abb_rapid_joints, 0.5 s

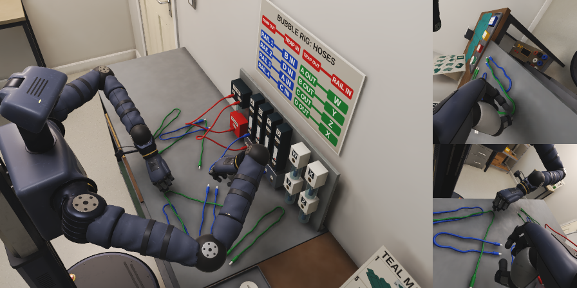R joints 73 47 -60 85 113 -95 -79, 516 -214 156, 8 4 -100, -45 89 0, 11, tips 17 28 107, 17 65 108, 7 44 74, -10 40 66, -21 39 59. L joints 82 34 -104 124 66 -39 -16, 375 -21 33, 29 -8 -95, 28 96 0, 0, tips 15 -36 123, 16 -57 124, 6 -43 74, -10 -40 66, -21 -39 59. Torso joints 675. Base. Camera 48 -873 1157, 39 59 -71, 84 -55 0
T_ROB_R: MoveAbsJ [72.8,47.3,-60.5,85.0,113.1,-94.5,-79.1], vmax, fine, tool0;
T_ROB_R: g_MoveTo 11.4;
T_ROB_R: Set_thumb [17.0,28.2,106.6];
T_ROB_R: Set_index [17.4,65.4,108.0];
T_ROB_R: Set_middle [6.6,43.9,73.7];
T_ROB_R: Set_ring [-10.1,40.0,66.1];
T_ROB_R: Set_little [-21.2,39.5,59.2];
T_ROB_L: MoveAbsJ [82.1,34.1,-104.0,123.6,65.9,-38.7,-15.6], vmax, fine, tool0;
T_ROB_L: g_MoveTo 0.0;
T_ROB_L: Set_thumb [15.1,-36.0,122.8];
T_ROB_L: Set_index [16.1,-57.0,123.9];
T_ROB_L: Set_middle [6.4,-43.4,73.9];
T_ROB_L: Set_ring [-9.9,-40.0,65.7];
T_ROB_L: Set_little [-21.1,-39.4,58.9];
Set_torso [674.5];
Set_base [0.0,0.0,0.0];

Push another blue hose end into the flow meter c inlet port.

T_ROB_R: MoveAbsJ [72.8,47.2,-60.5,84.8,113.1,-94.5,-79.2], vmax, fine, tool0;
T_ROB_R: Set_thumb [17.0,28.2,106.7];
T_ROB_R: Set_index [17.3,65.2,108.0];
T_ROB_R: Set_middle [6.6,43.9,73.3];
T_ROB_R: Set_ring [-10.2,40.0,65.9];
T_ROB_R: Set_little [-21.5,39.9,58.9];
T_ROB_L: MoveAbsJ [80.1,32.8,-105.2,120.0,64.8,-36.7,-17.4], vmax, fine, tool0;
T_ROB_L: g_MoveTo 5.8;
T_ROB_L: Set_thumb [14.6,-31.5,124.5];
T_ROB_L: Set_index [14.8,-61.6,125.6];
T_ROB_L: Set_ring [-9.9,-40.0,65.6];
T_ROB_L: Set_little [-21.3,-39.5,58.9];
